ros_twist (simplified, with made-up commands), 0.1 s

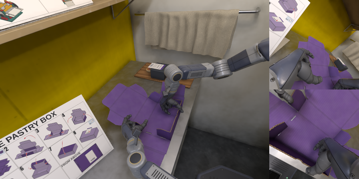R 447 -60 32, -53 0 -85, 85 2 -53, 47, tips 14 -2 124, 15 77 125, 6 44 68, -10 41 60, -21 41 55. L 575 105 93, 2 -97 -24, -100 -2 0, 49, tips 15 -3 124, 15 -90 126, 6 -43 74, -10 -40 66, -21 -39 60. Base. Camera 295 493 640, 45 -65 -61, -87 -49 -12

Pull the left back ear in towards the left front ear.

right_twist: {linear: {x: 0.000, y: 0.000, z: 0.000}, angular: {x: 0.00, y: 0.00, z: 0.00}}
right_gripper: {position: 0.032}
right_thumb: {thumb_x: -0.006, thumb_y: -0.010, thumb_z: -0.002}
right_index: {index_x: 0.001, index_y: 0.011, index_z: 0.003}
right_middle: {middle_x: 0.000, middle_y: 0.000, middle_z: -0.010}
right_ring: {ring_x: 0.000, ring_y: 0.000, ring_z: 0.000}
right_little: {little_x: 0.001, little_y: -0.005, little_z: -0.011}
left_twist: {linear: {x: -0.004, y: 0.001, z: -0.005}, angular: {x: 0.00, y: 0.00, z: 0.00}}
left_gripper: {position: 0.049}
left_thumb: {thumb_x: 0.000, thumb_y: 0.000, thumb_z: 0.000}
left_index: {index_x: 0.000, index_y: 0.000, index_z: 0.000}
left_middle: {middle_x: 0.000, middle_y: 0.000, middle_z: 0.000}
left_ring: {ring_x: 0.000, ring_y: 0.000, ring_z: 0.000}
left_little: {little_x: 0.000, little_y: 0.000, little_z: 0.000}
cmd_vel: {linear: {x: 0.000, y: 0.000}, angular: {z: 0.00}}
